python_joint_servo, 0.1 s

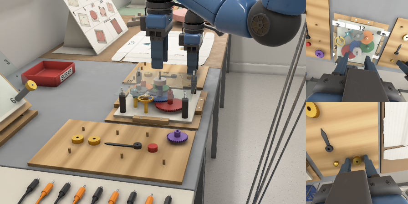R joints 12 -12 103 0 -92 -12, 354 -277 20, 0 0 -100, -1 -100 0, 42. L joints -34 7 103 0 -110 34, 407 -1 132, 0 0 -100, 0 -100 0, 50. Torso joints 831. Base. Camera 205 939 440, 21 -89 -40, -97 -22 -1
right.servo_j([0.216, -0.204, 1.803, -0.003, -1.600, -0.208])
right.gripper.move(0.042)
left.servo_j([-0.589, 0.124, 1.803, -0.005, -1.926, 0.586])
left.gripper.move(0.050)
torso.move(0.831)
base.move(0.000, 0.000, 0.000)

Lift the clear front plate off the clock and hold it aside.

left.servo_j([-0.589, 0.123, 1.803, -0.004, -1.926, 0.586])
